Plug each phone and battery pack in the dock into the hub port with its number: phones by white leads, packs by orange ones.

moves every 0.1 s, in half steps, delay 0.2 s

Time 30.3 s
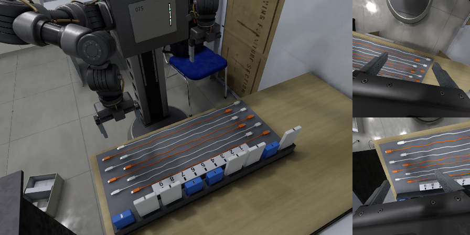C548 R444638368500600500587500549110e388551387 L520623453500600500587500549110e572535481

hold
R500494500 L500494500
R500480500e500482500 L500480500e500482500
R500462500e500464500 L500462500e500464500
R499448502e500450500 L499448502e499450502
R499444502e499448502 L499444502e499448504
R500448500e499450502 L500448500e499450504
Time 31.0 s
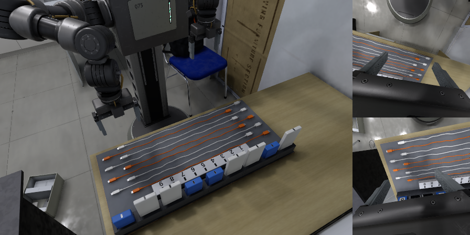C548 R444633368500600500587500549110e388547387 L520617453500600500587500549110e572531482

R500454500e500454500 L500456500e500456500
R500470500e501464496 L500470500e502464494
R500484500e501478496 L500484500e502478492
hold
hold
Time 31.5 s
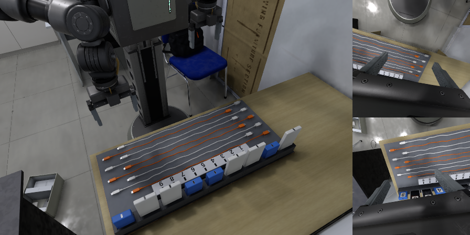C548 R444622368500600500587500549110e388536387 L520607453500600500587500549110e572520482

hold
hold
hold
B504500499
B512500497
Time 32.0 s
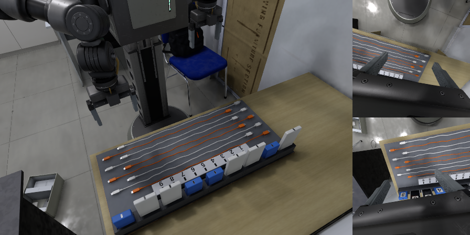C548 R444622368500600500587500549110e388535387 L520607453500600500587500549110e572519481

B517500495
B514500496
hold
hold
hold
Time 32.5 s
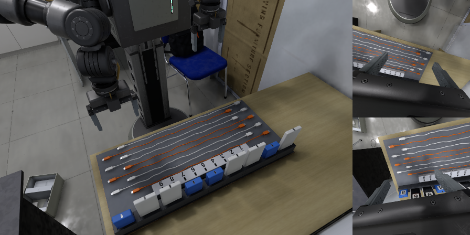C548 R446622362500600500588500548110e390535383 L522607446500600500588500548110e574519476

hold
hold
hold
hold
hold
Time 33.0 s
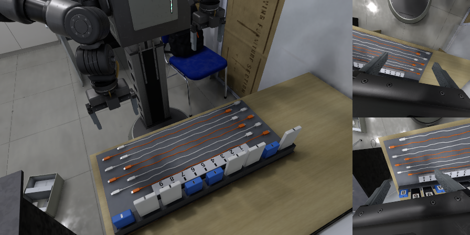C548 R445622363500600500588500548110e390535383 L521607447500600500588500548110e574519475

hold
hold
R506502500498498499460 L503502497500498500460
R531506508491488502460 L509510490502488501460
R561508520484476504460 L516518486504476501460
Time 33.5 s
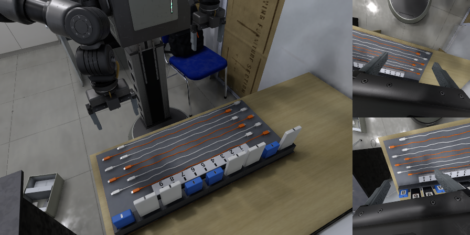C548 R445621363500600500588500548110e390535383 L521607448500600500588500548110e574519475

R589510530475464508460 L524526481504466501460
R605512534471456509460e614482506 L528530479503462503460
R611516536467452508460e625484513 L529532477505460503460
R609518535467450508473e629490520 L527532476505460503460
R605518534465448507500e629498528 L525532476506460502500
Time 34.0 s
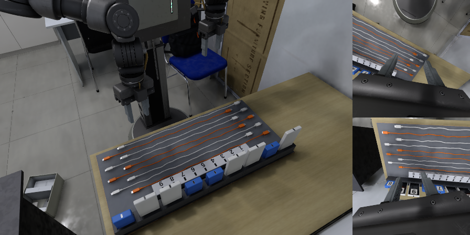C548 R463624369497598482572515568040e406533382 L526612443498600503574499568057e576523474

R603518532464446509500e629502537 L523530475506460502500
R601520533463446509500e625508542 L525530478506460502500
R599522533463446509500e620514547 L525528478504460501500
R593524531463444509500e609518550 L524530480504458501500
R588522528463444509500e599526549 L523528477504458501500
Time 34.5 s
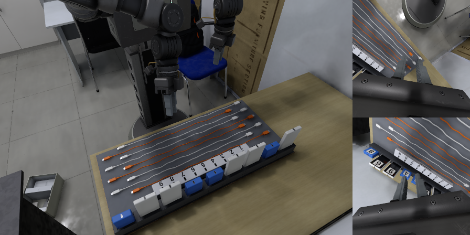C548 R489629377505588453535543584020e438532389 L532620437494600507546496589024e580531471

R580522526463444509500e585530546 L522528479504460499500
R574524524463446509500e575534543 L523528477504460499500
R569524522463444509500e566538540 L522530479504460499500
R563524521463444509500e555538535 L522528479504460499500
R557524517463444509500e537550516 L522526481505460497500
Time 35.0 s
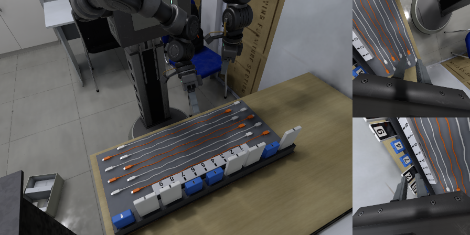C548 R510635383525571434491569572020e462538401 L538627432491599509513492599024e583538470

R552528516463444509500e520564495 L520526480505458497500
R546528514463444507500e496574470 L520526478502458499500
R540528513463446507500e472578451 L518526478502460499500
R530526510467452506500e457562445 L517524484502466499500
R521522508471458507500e461524461 L514520487502470499500
